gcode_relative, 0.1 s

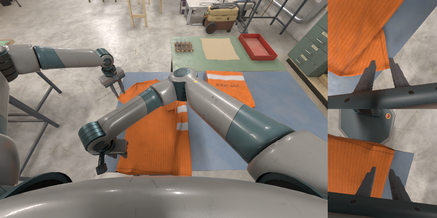R 256 209 885, 0 0 -100, -3 100 0, 37. L 641 284 880, 0 0 -100, -72 69 0, 37. Base. Head 0 57. Camera 126 3 1501, 54 0 -84, 0 -100 0

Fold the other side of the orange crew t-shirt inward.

T1 G91 G1 X-2.6 Y1.6 Z0.0
T2 G91 G1 X0.5 Y-0.4 Z-0.5 A0.1 B0.1 C0.1 S37.4
